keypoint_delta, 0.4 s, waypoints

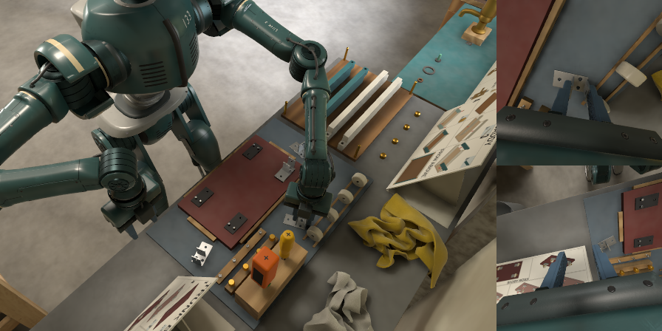R -212 764 391, 0 100 0, 65 0 76, 44. L 168 922 499, 0 100 0, 95 0 -32, 28. Base. Camera 963, 2 81 59, 100 -2 0

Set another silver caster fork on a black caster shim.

R500500500 L486453529492501503509501494 B500500500
